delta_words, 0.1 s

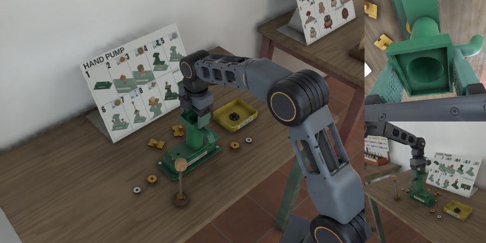R 39 801 871, 0 100 0, 65 0 -76, 62. Camera 1009, 0 69 73, 100 0 0

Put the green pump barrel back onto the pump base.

R left 13 down 2 away 15 tipaway 0 close 10
